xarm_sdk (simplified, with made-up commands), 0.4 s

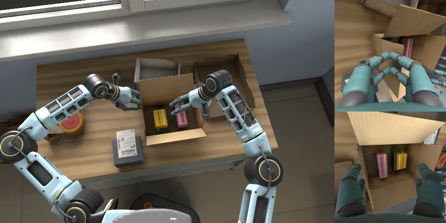R 529 49 199, -18 33 -93, -43 82 37, 112, tips 19 -67 131, 19 66 131, -19 66 131, -19 -67 130. L 496 255 170, 24 -47 -85, 39 -75 53, 0, tips 19 5 130, 19 -8 131, -19 -7 131, -19 6 130. Base. Camera 143 7 1156, 34 11 -93, 33 -95 0
right.set_servo_cartesian([528.6, 48.6, 198.7, 158.1, -0.3, -152.4])
right.set_gripper_position(850)
right.move_thumb(18.6, -67.2, 130.8)
right.move_index(18.6, 66.1, 130.7)
right.move_middle(-18.6, 66.2, 130.8)
right.move_ring(-18.6, -67.1, 130.3)
left.set_servo_cartesian([495.6, 254.8, 170.3, 148.0, 0.2, 27.5])
left.set_gripper_position(0)
left.move_thumb(18.6, 5.1, 130.0)
left.move_index(18.6, -7.7, 130.6)
left.move_middle(-18.6, -6.7, 130.6)
left.move_ring(-18.6, 6.0, 129.9)
base.move(0.0, 0.0, 0.0)

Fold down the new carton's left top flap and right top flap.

right.set_servo_cartesian([502.7, 98.1, 152.4, 170.2, 0.0, -152.3])
right.move_thumb(18.6, -65.8, 131.4)
right.move_index(18.6, 66.0, 130.7)
right.move_middle(-18.6, 66.1, 130.8)
right.move_ring(-18.6, -65.4, 131.4)
left.set_servo_cartesian([518.9, 209.1, 136.3, 152.0, 0.1, 27.7])
left.move_thumb(18.6, -20.5, 113.1)
left.move_index(18.6, 29.1, 101.6)
left.move_middle(-18.6, 29.8, 101.3)
left.move_ring(-18.6, -29.6, 101.7)
